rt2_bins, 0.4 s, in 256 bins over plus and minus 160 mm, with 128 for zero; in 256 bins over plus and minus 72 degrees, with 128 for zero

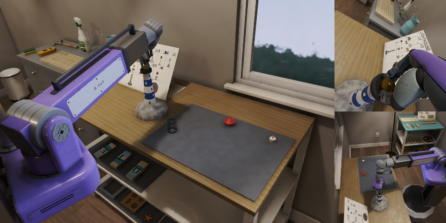R 596 358 1064, 0 0 -100, 13 99 0, 22, tips 15 26 122, 24 63 123, 6 64 122, -8 29 64, -17 31 57. Camera 23 -703 1565, 45 71 -54, 81 -58 -9

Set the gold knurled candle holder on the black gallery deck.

0 128 128 127 128 128 74 235 128 128 128 128 128 128 128 128 128 128 128 128 128 128 128
